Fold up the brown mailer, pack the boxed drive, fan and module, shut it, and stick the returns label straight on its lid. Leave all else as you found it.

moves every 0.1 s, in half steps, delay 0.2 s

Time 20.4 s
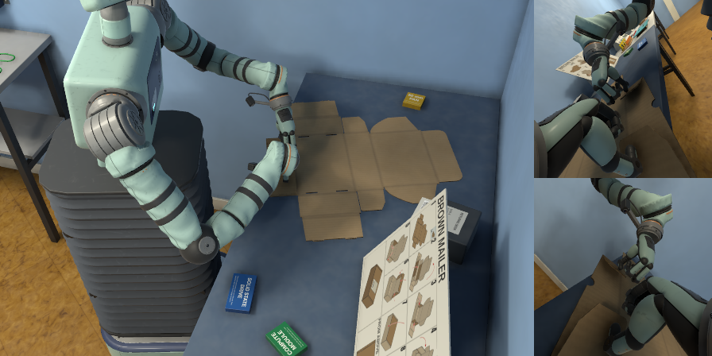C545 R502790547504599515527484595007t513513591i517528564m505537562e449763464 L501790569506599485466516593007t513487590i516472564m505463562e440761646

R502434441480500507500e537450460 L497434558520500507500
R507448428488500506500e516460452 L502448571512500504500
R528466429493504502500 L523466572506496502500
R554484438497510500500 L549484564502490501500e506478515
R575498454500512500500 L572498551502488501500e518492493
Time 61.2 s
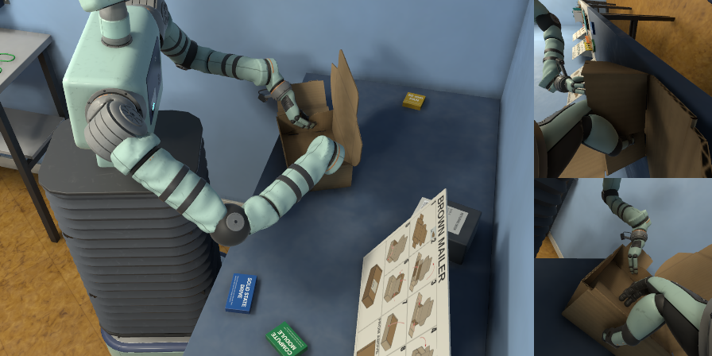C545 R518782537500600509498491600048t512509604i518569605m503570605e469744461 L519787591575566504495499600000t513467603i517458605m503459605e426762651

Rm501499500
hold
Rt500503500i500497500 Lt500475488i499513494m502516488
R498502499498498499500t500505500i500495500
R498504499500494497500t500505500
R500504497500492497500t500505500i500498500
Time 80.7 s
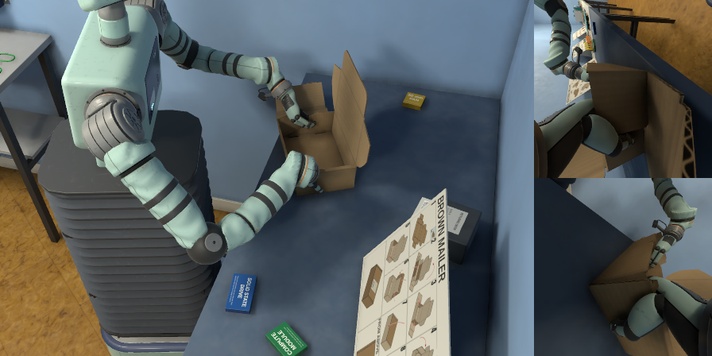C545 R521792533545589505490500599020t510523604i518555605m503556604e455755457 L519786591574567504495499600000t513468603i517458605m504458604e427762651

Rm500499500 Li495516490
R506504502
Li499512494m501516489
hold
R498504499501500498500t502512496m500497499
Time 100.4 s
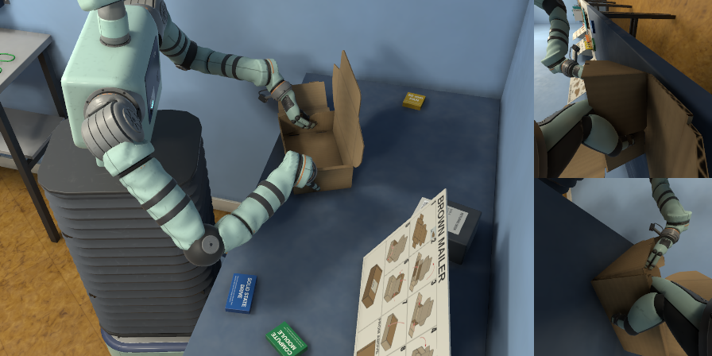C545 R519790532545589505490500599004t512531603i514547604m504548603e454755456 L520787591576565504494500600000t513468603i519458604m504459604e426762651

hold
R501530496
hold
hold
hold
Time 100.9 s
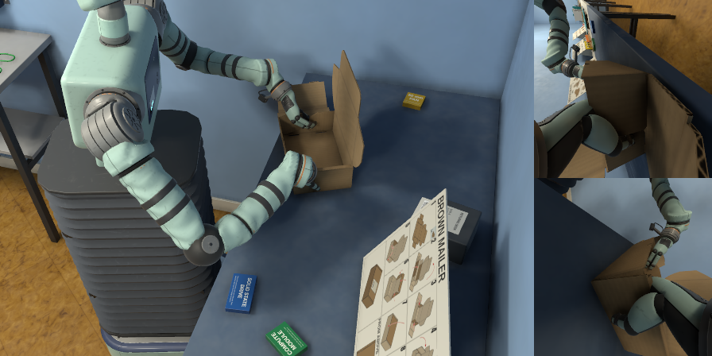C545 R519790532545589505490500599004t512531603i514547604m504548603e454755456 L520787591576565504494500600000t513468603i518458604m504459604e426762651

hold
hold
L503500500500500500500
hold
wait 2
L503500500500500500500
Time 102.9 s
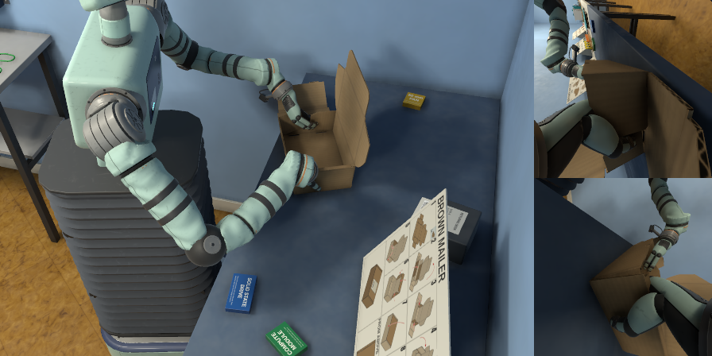C545 R519790532544589506488499599012t512527604i513552604m503552604e454755456 L520787591575566505494500600004t514472604i519455605m503456605e427762651

L502506501
L502506501
Rt501500501i504502501m500502501 L504508501
Rt501504500i504499500m500500501 L504508501
Rt501508498i503496499m500499500 L504506501t499500499
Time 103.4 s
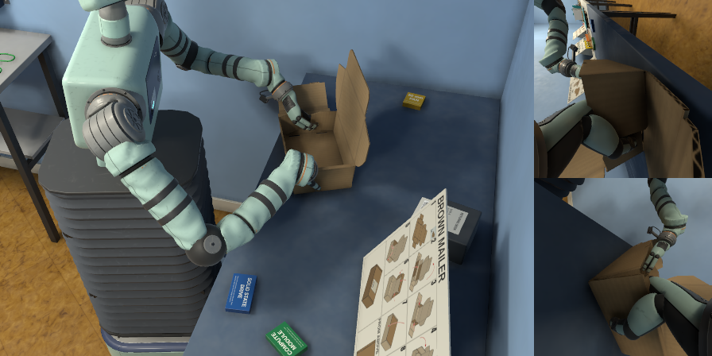C545 R519789532544589506488499599014t512526603i513552604m503552604e455754455 L521787591576565504494500600006t514472604i519454605m503454605e426762651

Rt501508498 L504506501
Rt501505499i501496499
Rt501502500i501499500
Rt501500500i501500500m500501500
Ri500501501m500501501
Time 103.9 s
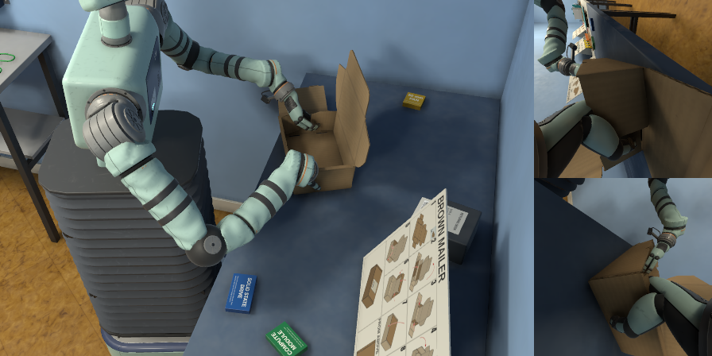C545 R520789532544589506488499599011t513528603i517551604m503552604e455754455 L522788591576565504494500600006t513473603i519454605m503454605e428762651

Rt500499500i500501500
Ri500501500
R499500502t500499500m500501500 Lt500499500
hold
Lt500498500
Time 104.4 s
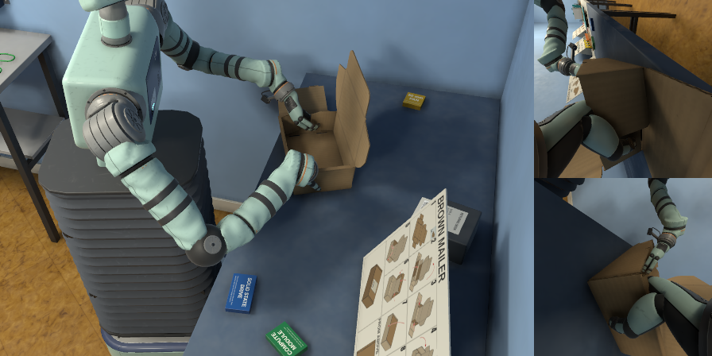C545 R519789532544589507488499599014t513526604i518553605m503553605e455754455 L522788591576565505494500600006t513473603i519454605m503454605e428762651

Rt501501500
Rt500504500i500497500m500499500
Rt500505499 Lt500498500
Ri500496499m500498500 Lt499504502i499503501m500504501
Rt500503499i500497499
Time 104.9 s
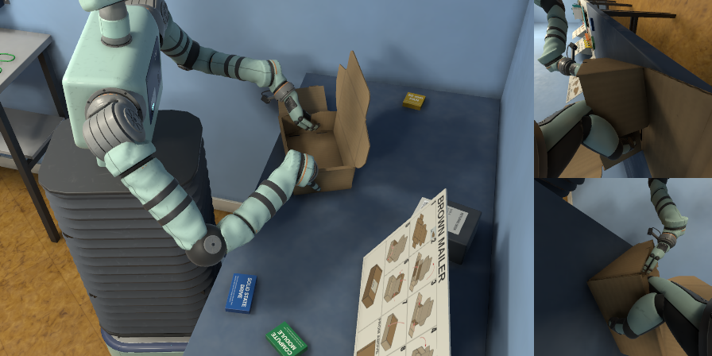C545 R519789532544589507487499599016t513525604i518554605m503554605e455754456 L522788591575565505494500600005t513471603i519454605m503454605e428762651

Rt500502500i500499500 Li499504500
Rt500501500 Lt500493499i499503498m500501499
Rt500500501 Lt502481494i499509495m500503497
Ri499500500m500501500 Lt503471487i498514491m501507494
Lt503473487i498514492
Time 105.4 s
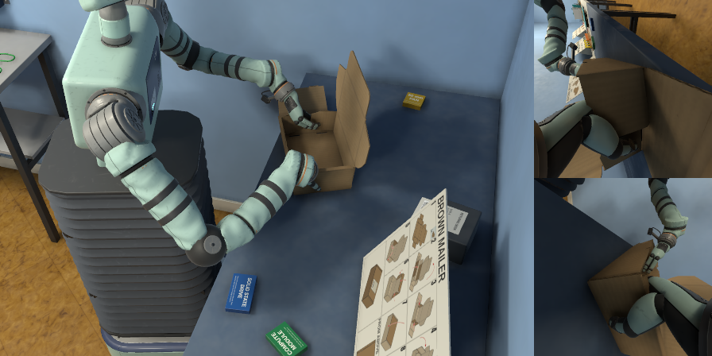C545 R519789532544589507488499599014t513526604i518553605m503552605e455754456 L522788591575565505494500600005t513475605i518458605m503458606e428762651

Li498516492m501509495
Rt500500499 Lt503475488
Ri501500500 Li498516491
L499504502500502497500i498516491
L497506500500502503500
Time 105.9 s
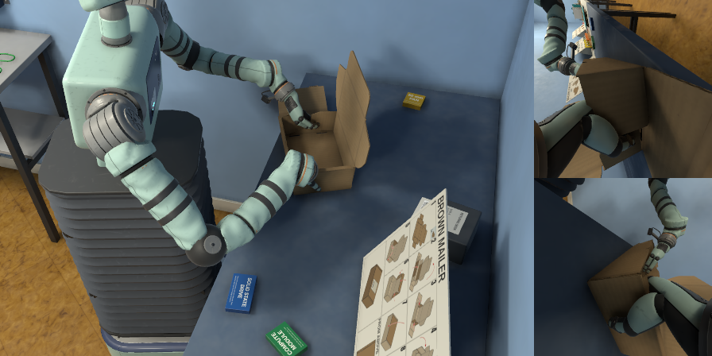C545 R519789532544589507487499599015t513525605i517553605m503553605e455754456 L522788591575566505494500600000t513469603i517460604m505459604e428762650

L497508500499500504500
L496510502498500506500
L494510501498502509500
L496510499498502509500
L496508502499500504500
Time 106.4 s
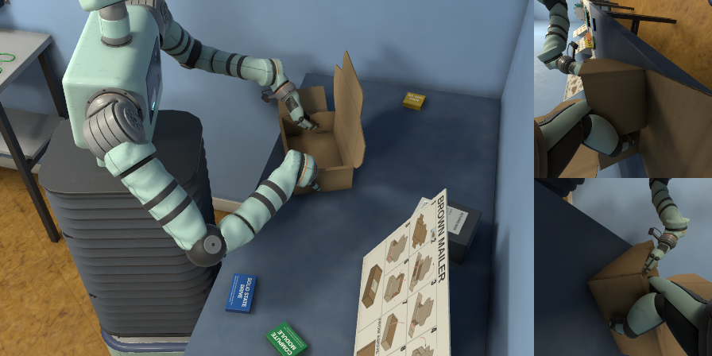C545 R519789532544589507487499599016t513525604i518554606m503553605e455754456 L521789591571570504494500600000t512469603i518460604m505459604e429761651

L496508502499500502500
hold
hold
R500498500t500502500i500498499m500499500
R500498497t501512497i499492497m500496498 Lt505474488
R501498496500500503500t502522492i499485494m500492497
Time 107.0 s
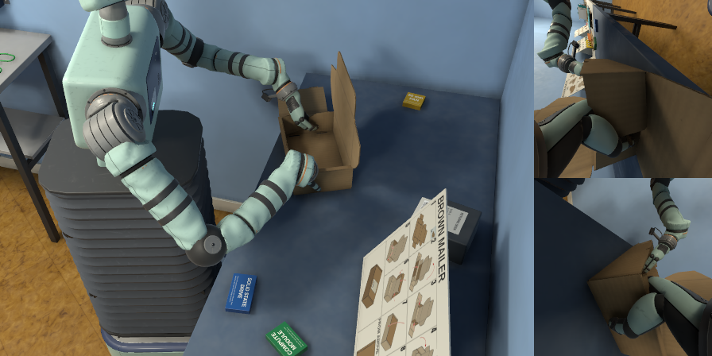C545 R519789532544589507487499599016t513525604i518554606m503553605e455754456 L521790591568573504494501600000t512469603i518460604m505459604e431760652

R501498496t503527487i499481492m501490496
R498498499t503524488i499485494
Rt503523489
R497498500500500500500
Ri500486494m500493497
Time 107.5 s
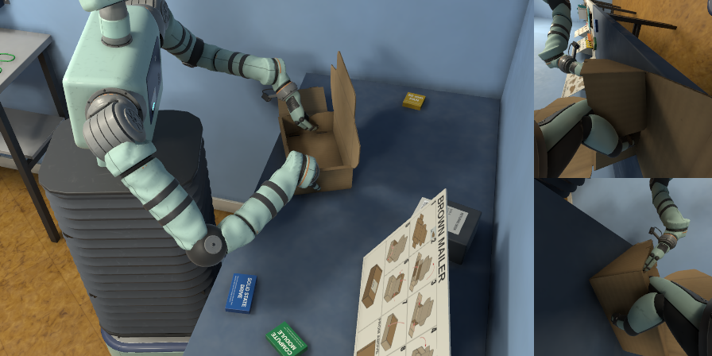C545 R520789531543590506488499599004t513532603i518548604m504549603e455754455 L521790591568573504494501600000t512469604i518460604m505459604e431760652

Rt503524488i500484493m500492497
R499496502 Lt506474487
hold
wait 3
R500500500501500498500
R500502500
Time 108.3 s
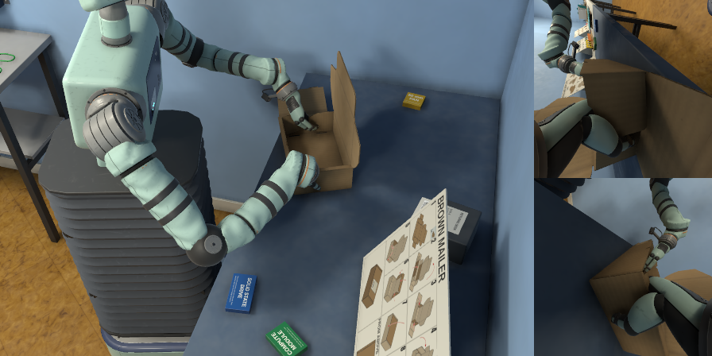C545 R520789531543590506488499599003t512532603i514548604m504548604e455754455 L521790591568573504494501600000t512469603i518460604m505459604e431760652

R497504500501500496500
R497506500
R500506500501500496500m500492496
R500508500
R500512500
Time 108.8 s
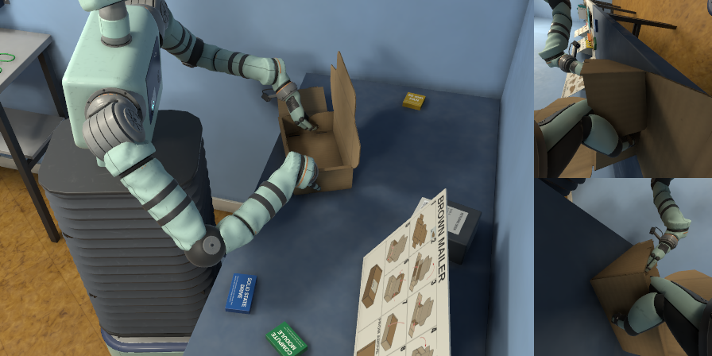C545 R520790532545589506488499599003t512532603i514547604m504548604e454754455 L521790591568573504494500600000t512469603i518460604m505459604e431760652

R500514500501500496500
R500518500
R498520499
R498522499501498496500 Lt506474487i498516490m499507496
R500524500
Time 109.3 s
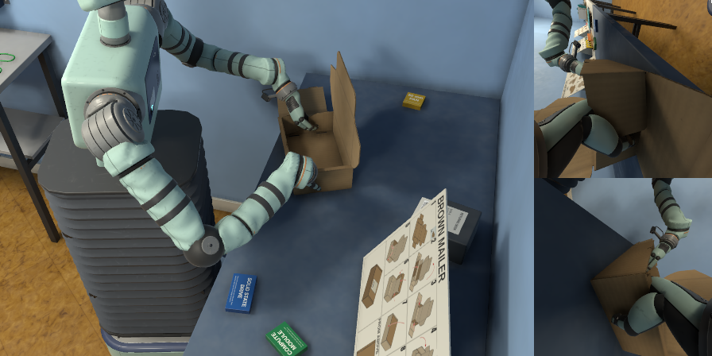C545 R520790532546589506489499599003t511531603i514547603m504548603e454755455 L521790591568573504494500600000t513469604i518460604m505459604e431760652

hold
Lt507474487m502505498
R501524498
hold
hold
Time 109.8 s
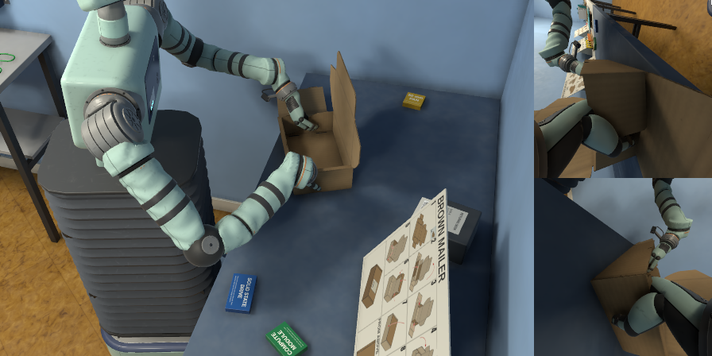C545 R519790532546589506488499599003t511531603i514547603m504547603e454755456 L521790591568574504494500600000t512469603i517460604m502459604e431760652

R501526498t504521491i503488495m500495498 Li498517490m501507496
R501528498t504518493i503491497m500496499
Rt504516494i502492497m500497499
R498530499t503514495i500493497
Rt503513496i500494498m500498499
Rt503512496i500495498
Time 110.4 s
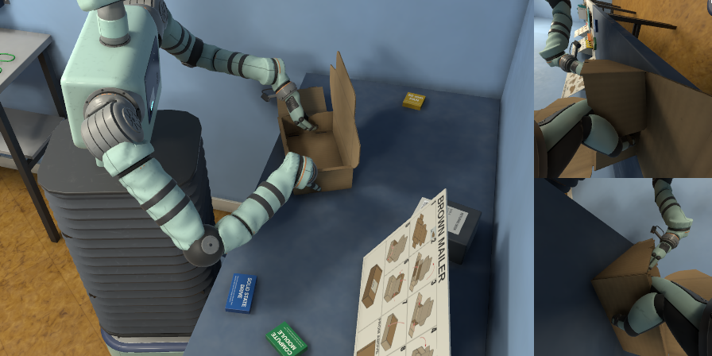C545 R520790532546589506489499599004t511531603i517547604m503548604e454755456 L521790591568573504494500600000t513469603i518460604m504459604e431760652

R500526497502498494500
Rt503512497
Rt503511497i500496499m500499500
hold
hold
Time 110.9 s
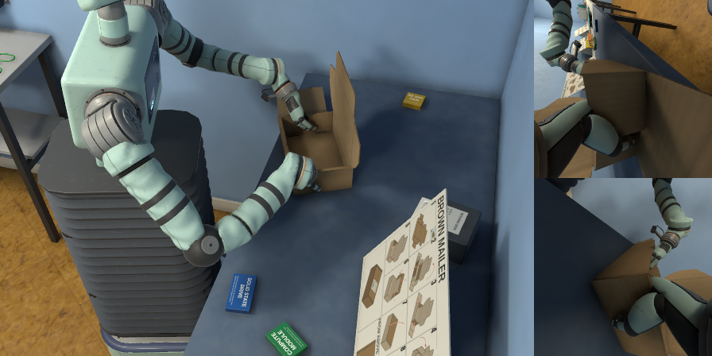C545 R519791532546589506489499599005t511529604i518547604m503547604e454755456 L521790591568573504494500600000t513469603i518460604m504459604e431760651

hold
hold
hold
R500516497t503513496i499495498m501498499 L500504500t506476488i498516491
R500506497t504516494i499493497m501497499 Lt506478490i498514492m499506497
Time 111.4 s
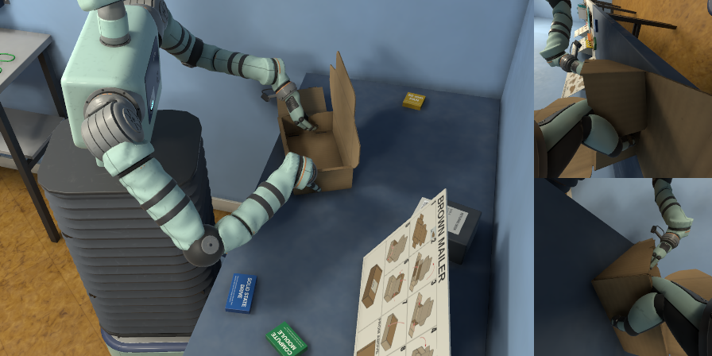C545 R519791532546589506489499599005t511529604i518547604m503548604e454755456 L521790591568573504494500600000t513469603i518460604m504459604e431760651

R500496497t504517494i499492497 L500502500t505480491i498513493m499505498
R498488493t503517493i500491496m500495498 L497502498t505482492m500504498
R493488480 L493502482t505482493i498512494m501503500
R486492465i499490496 L486502465t505483493m501503499
R484496455e470500470 L482502457
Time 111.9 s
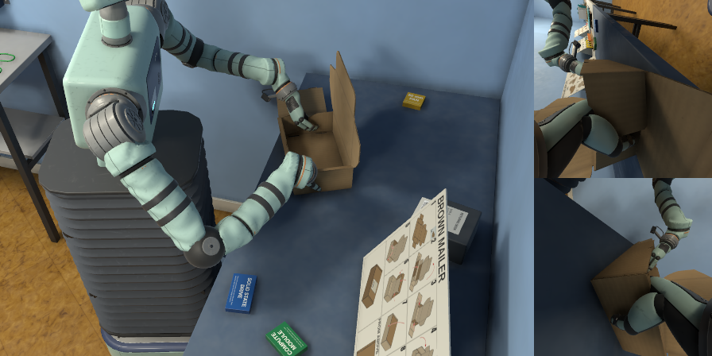C545 R520790531546588506488500599005t512530604i518547604m504548604e454755455 L521790591568573504494500600000t513469603i518460604m503459604e431760652

R485498456 L484502458t504484494i497511495m500504498
R490502473 L491504476
R496506492 L496506492
R499508502 Lm500503498
R499508504 L499506502
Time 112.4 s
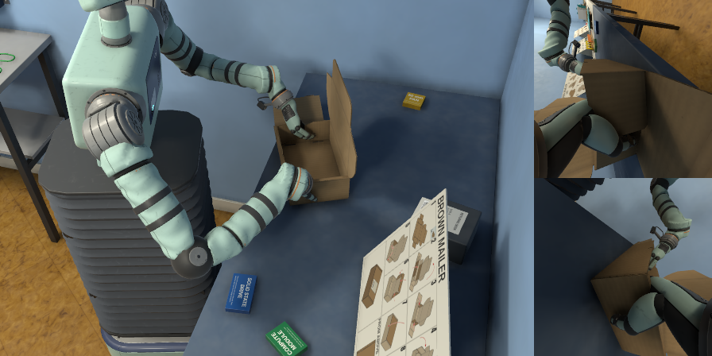C545 R517790522547588506488499599005t512530604i517547604m504548604e448754448 L518789582568573504494500600000t514470604i518460604m503458605e430764646

R499508502 Lt504484494
Rt501518493
hold
hold
L500498500500500500500
hold
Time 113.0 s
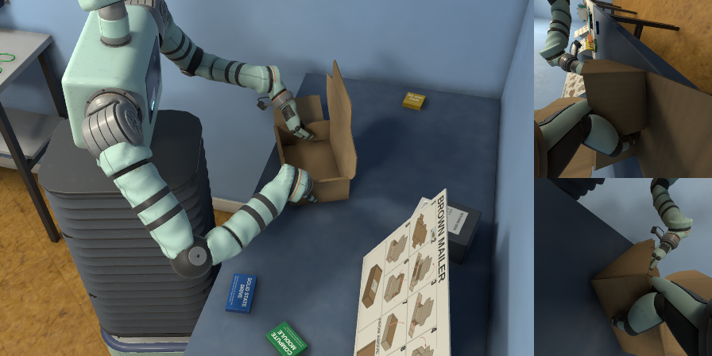C545 R516790522547588506488499599004t511530604i517546604m504547604e448754448 L518790581568573504494500600000t513470604i518460604m503458605e431764646

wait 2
L500498500500500500500
hold
Lt503485494i498511494m501503499
hold
Lt502489496i498508496m501502499
Rt500518494 Lt500497499i497502499m500501500
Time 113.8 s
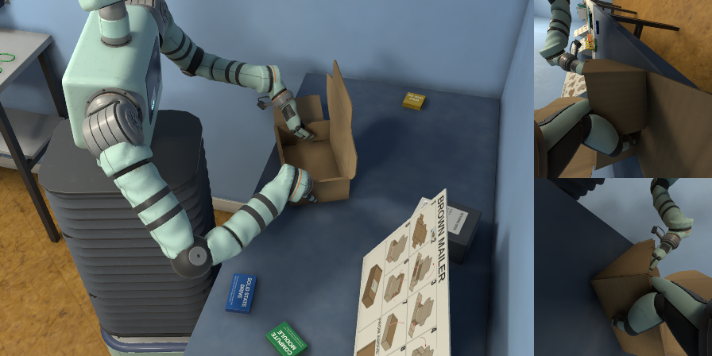C545 R517790522547588506488499599004t511530604i517546604m504547604e448754448 L518789581567574504493500600000t514470604i518460604m503458605e431764645

Lt499500500i498499500m499499500
Lt500501500i500498500m499498500
Lt500501500i500498500m499497500
Lt500502500i500497500m500497500
Lt500506500i500491500m500492500
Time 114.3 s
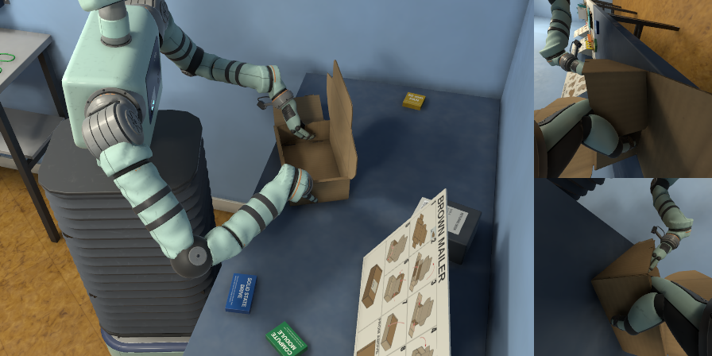C545 R516790522547588506488499599004t511529604i517546604m504547604e448754448 L518789581567574504493500600001t513472604i518459604m503458605e431764646

Lt500513500i500485501m500486500
Lt500510500
Lt500505500m501492500
Lt500499500
Lt500497500
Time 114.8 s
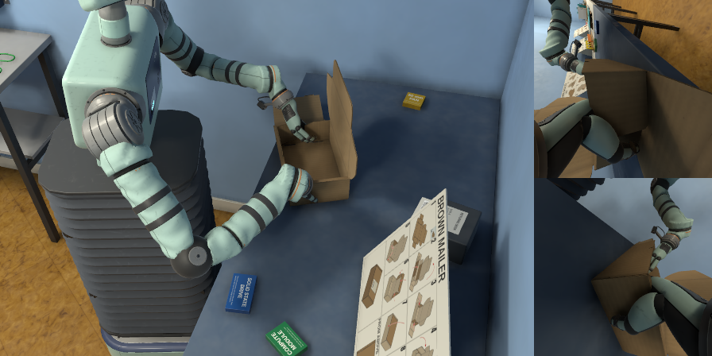C545 R516790522547588506488499599004t511530604i517546604m504547604e448754448 L518789581567574504493500600020t513480604i518448605m502447605e431764645

L494490501i500499500
L480462500498502499500
L467436500496502505500
L468434506494498518500
L476444512492496527500
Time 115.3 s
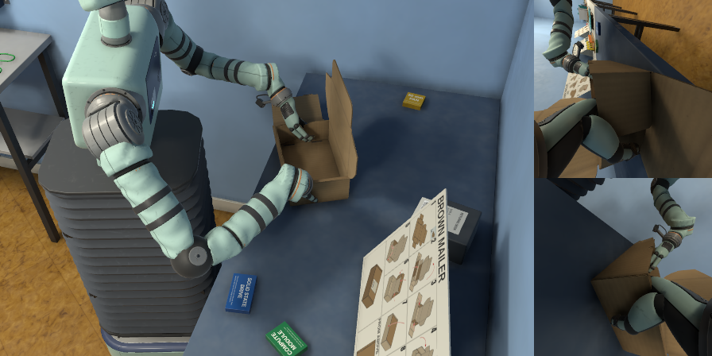C545 R516790522547588506488499599004t511530604i517546604m504547604e448754448 L516786581568574504494501600026t513480604i518442605m503442605e431764647

L483456512490496530500e531468526
L488464513490496533500e530468523
L489468514490496533500
L489470514489496532500
L489472514489496532500
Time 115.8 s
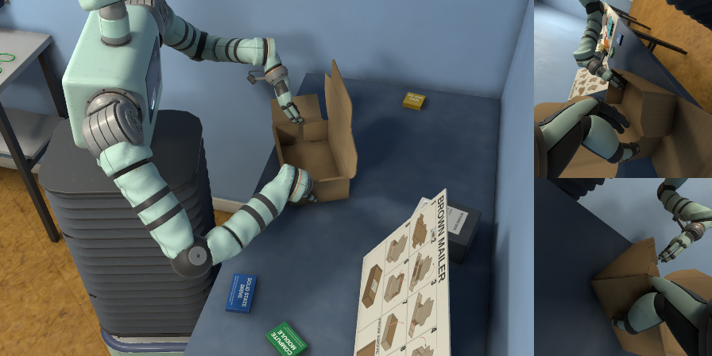C545 R516790522547588507488499599004t511530604i517546604m504547604e448754448 L509772584548588499490506599026t513480604i518441605m503442605e437755655

L488474516490496533500
L490474520490496533500
L491472528492496531500
L494474548496498529500
L498478566499498524500e496462529
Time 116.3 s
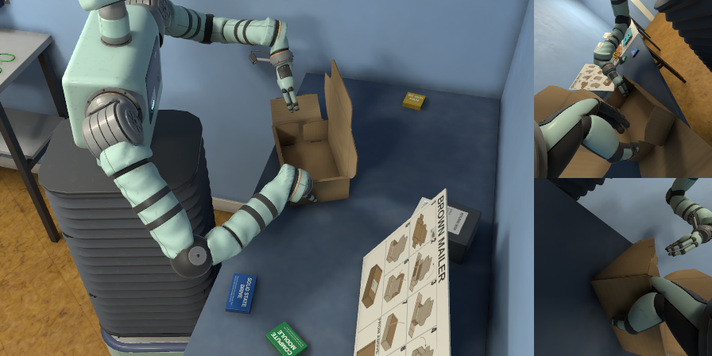C545 R516790522547588507488499599004t511530604i517546604m504547604e448754448 L505765589519598491483512598026t513480604i518441605m503442605e443745662

L503488580505498514500
L506496579506500505500
L504496548506500502500
hold
hold
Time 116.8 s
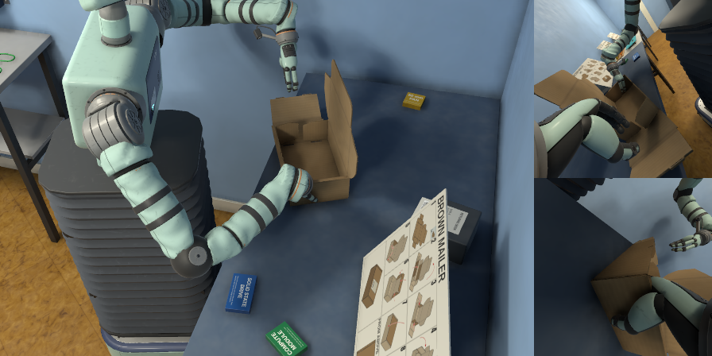C545 R516790522547588507488499599004t511530604i517546604m504547604e448754448 L504761607502600492479509597026t513480604i518441605m503442605e440735670

Rt500518493i501492497m500496499
hold
hold
L501500498
hold
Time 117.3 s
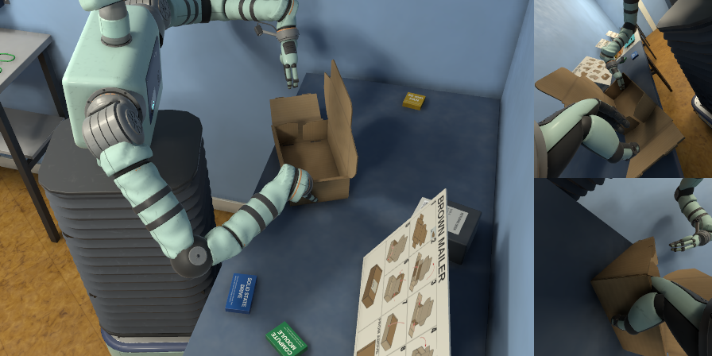C545 R516790522547588507488499599004t511530604i518546604m503547605e448754448 L505761609501600493479507598026t513480604i518441605m503442605e440733670

hold
L498500503t500501500i500499500m500498500
L490512530498500499500t500507500i500493500m500493500
L483526560497498498500t500511500i500489500m500489500
L480534573496498499500
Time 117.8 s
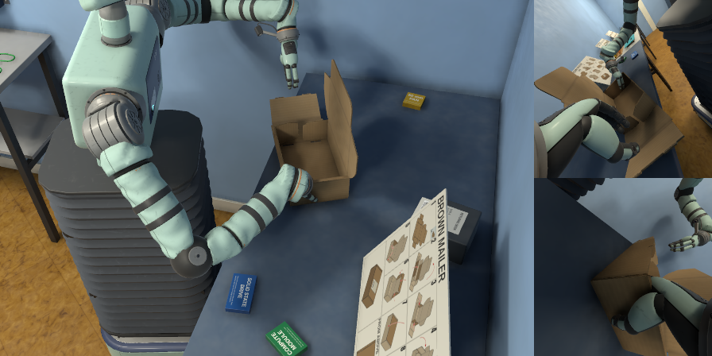C545 R516790522547588507488499599004t511530604i519546604m503547605e448754448 L505762610501600493479507598026t513480604i518441605m503441605e440734670

L482536571497498500500
L485548554498498499500e464522498
L489564534e472536487
L495574514e487542478
L501570496500500500500
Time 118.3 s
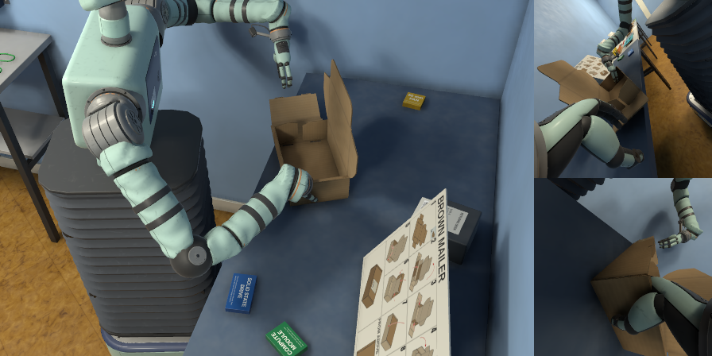C545 R516790522547588507488499599004t511530604i519546604m503547605e448754448 L500774628503599489478511597048t513491604i518431605m503431605e427737673

L503528472493500500500
L505482454485500496500
L507460448482500494500
L507454448482500494500
L506458445482500497500
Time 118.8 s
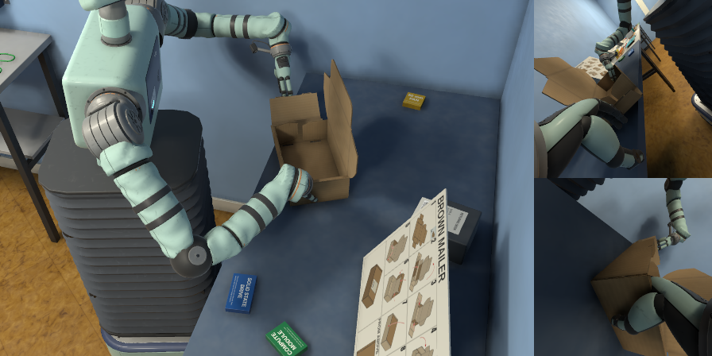C545 R516790522547588507488499599004t511530604i519546604m503547605e448754448 L500784623504599483478517596048t513491604i518431605m503431605e426745668

L509466442482500497500m500499501
L509470442479500494500
L508472439472500494500
L508476439470500493500
L508482439470500493500
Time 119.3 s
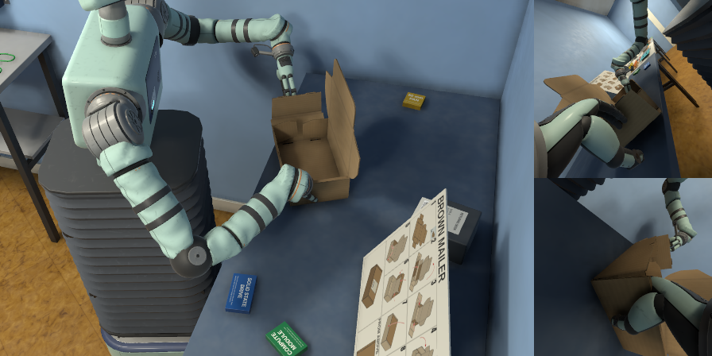C545 R516790522547588507488499599004t511530604i519546604m503547605e448754448 L503773608508594466479535591048t513491604i518431605m504431605e428749664

L508490436472500494500
L509498434476500495500
L509506434482500494500
L510516437488500496500m500500499e508536449
L512532447497500500500i500498500e512528454
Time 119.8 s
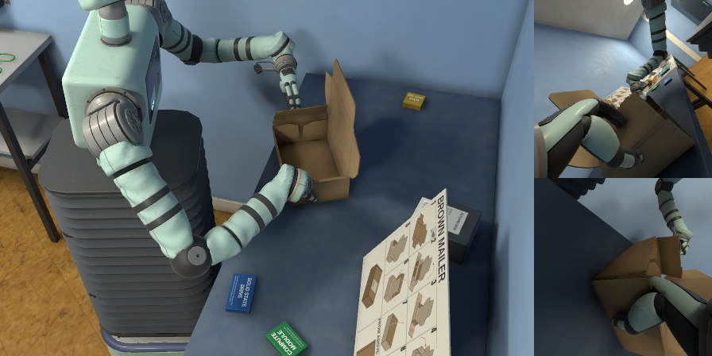C545 R516791522547588506488499599004t511530604i519546604m503547605e447754448 L506770588514579441482561577048t513491604i518431605m503430606e430759653

Rt501518492i499493497m500495497 L516542462508500503500
L511530476519498504500
L505514486531498506500i499500500m500500501
L502506491534500508500i500501500
L500506490534500508500i500501500m500501501
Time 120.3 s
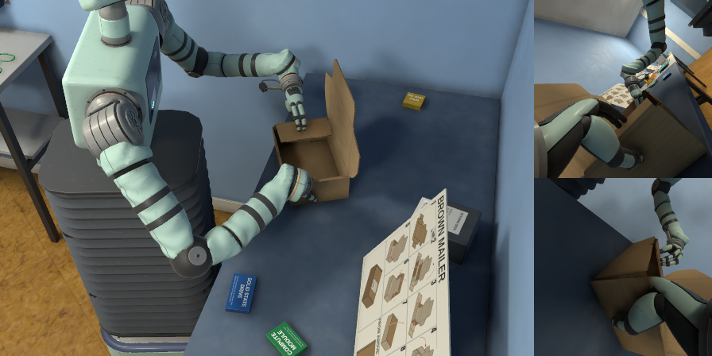C545 R516791522547588506489499599004t511530604i518546604m503547604e448754448 L509778577513583446481556581049t513491604i518430605m504430605e434764644

L500506490534500508500
L502506491534500508500t500499501
L502508491534500508500m500502500
L502510491532500507500
L500510493532500507500
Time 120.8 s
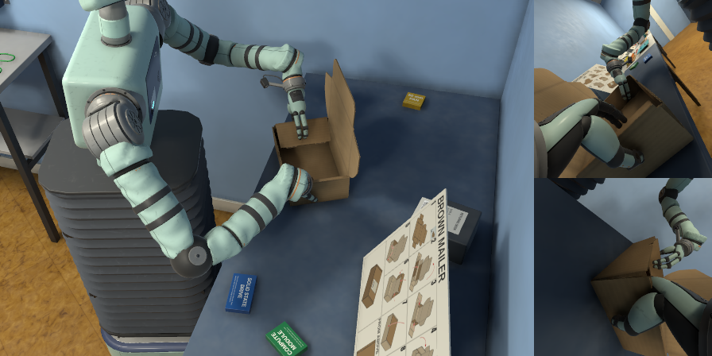C545 R516791522547588506489500599004t511530604i518546604m503547604e448754448 L509780576507596473478528593049t513491604i518430605m504430606e444757649

L500508493531500508500
L501504496519500504500t499500500i500501500
Lt500496500i500504500m500502500
Lt500494499
Li500504499m500503499
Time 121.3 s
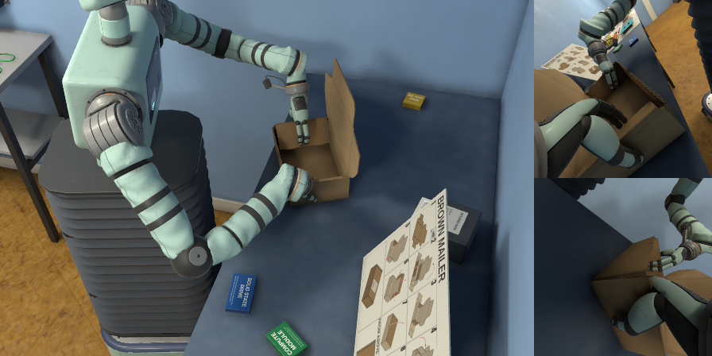C545 R516791522547588506489499599004t511530604i518546604m503547604e448754448 L510783575501600500477500597049t513492605i518431605m504431605e454751647

Lt500493499i500504499m500504499
Lt500492499i500504499m500504499
Lt500494500i500502500m500503500
Lt500490499i500504500m500504500
L498502499500502500500t501488499i500505500e498506493
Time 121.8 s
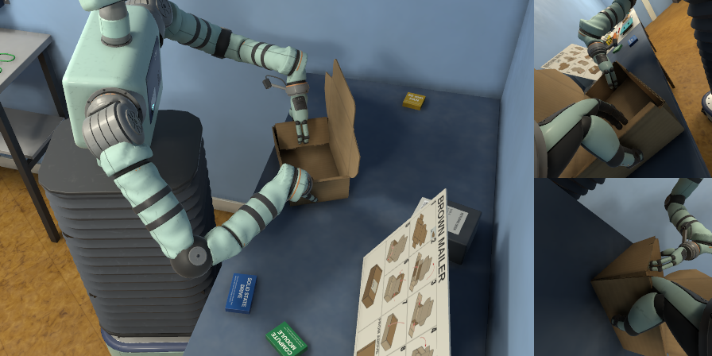C545 R516791522547588506488499599004t511530604i518546604m503547604e448754448 L510783575501600500477500597043t513489604i518435604m504433605e454751648

L498504499501506498500t501485498i500507499m500505499
L500504497501506498500t501484498i500507499m500505499
R500506500 L500504497501504498500t501483497i500507499m500506499
L500506497500506497500t501482497i500507499
L501506496500506497500t501481496m500504499
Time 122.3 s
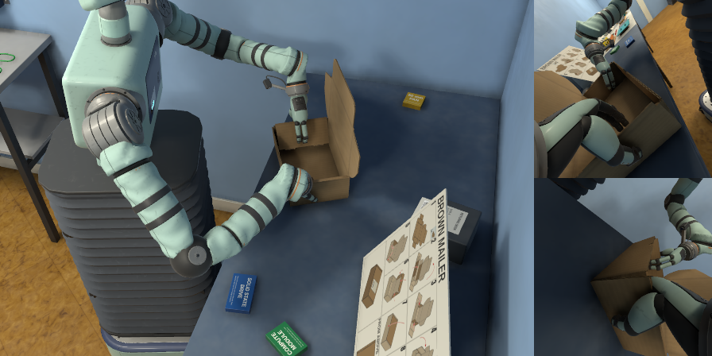C545 R516791522547588506488500599004t511530604i518546604m503547604e448754448 L509784576501600500480500598036t513487604i518440604m504438604e454751647

Rt502518493 L501508496500504497500t501481496i500505499
L502510497500504497500t501480496
L502512497500504497500t501480495i499504499m500501500
L501514498501502496500t500480495i499504499m500501500
L503514500500502493500t500479495i499505499
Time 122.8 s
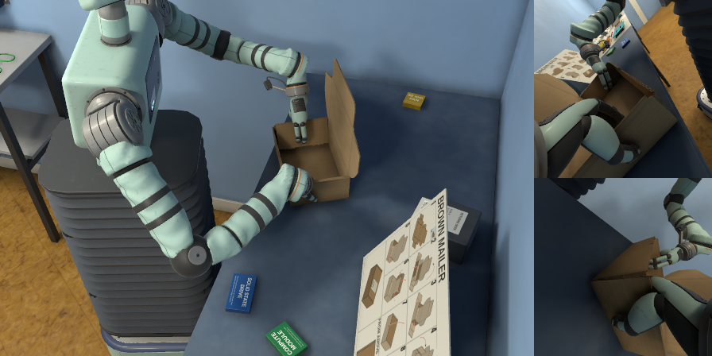C545 R517791522547588506488499599004t511529604i518546604m503547604e448754448 L510785576504600501485500599027t514483604i518445604m504443603e453752647

L504516501499500494500t500480495i500506499m500502500
L504516501501500496500t500480495
L505514504501500496500t501476492i500511497m500506499
L505510506501500496500t501475492i500512497m500506499
L506508509i500512497m500506499
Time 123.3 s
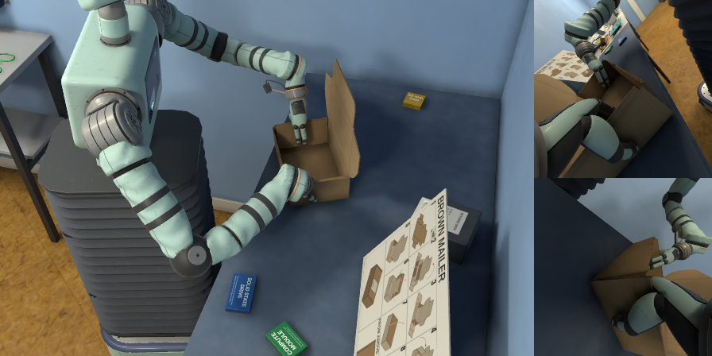C545 R517791522547588506488499599004t511529604i518546604m503547604e448754448 L510788578509600501486500599022t514479603i517446603m504445603e451753647

Lt501477492i499513496m500507498
Lt501478492i499515495m500508497
Lt501477491i499516494m500509497
hold
hold
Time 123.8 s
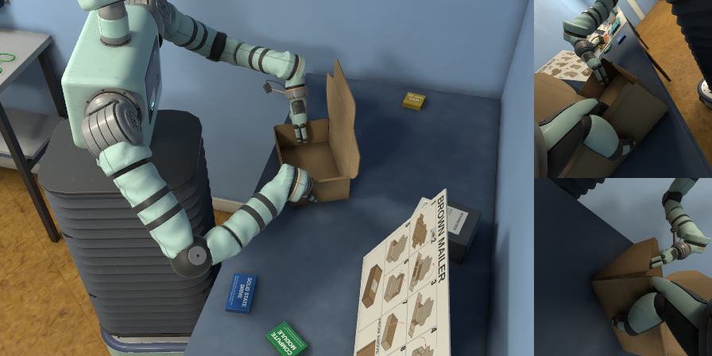C545 R517791522547588506489500599004t511529604i518546604m503547604e448754448 L511789579511599502486500599010t513472602i518450604m503449603e450753648

hold
hold
hold
L502502501
hold
L500500500m501507496
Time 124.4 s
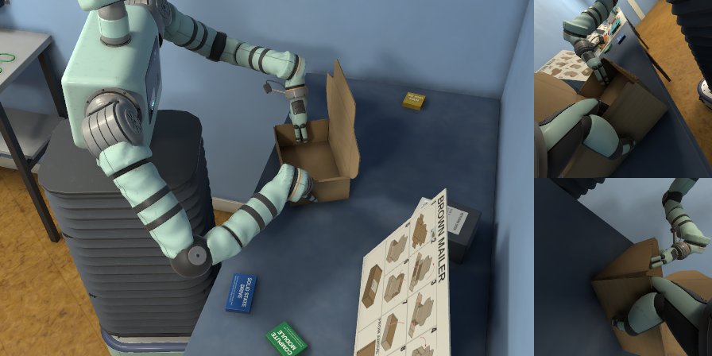C545 R517791522547588506489500599004t511529604i518546604m503547604e448754448 L511789579511599502486500599009t513472603i519451604m503450603e450753648

L500498500
hold
L500498500
L499496502
Lt501481492m500508496
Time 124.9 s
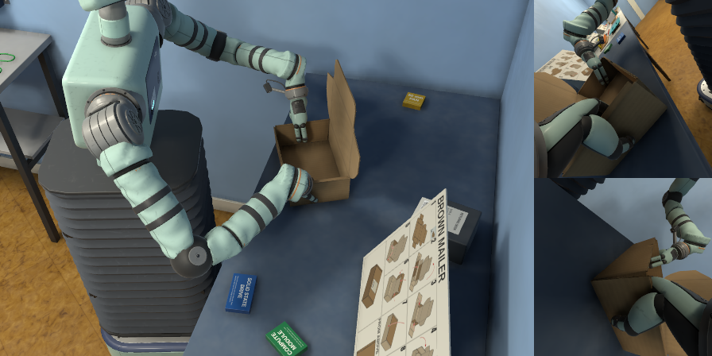C545 R517791522547588506489500599004t511529604i518546604m503547604e448754448 L511789580510599502486500599006t513470602i519451604m504451603e450753648

L500498500t502479491i498516493m500511495
hold
hold
hold
L497498500502500487500
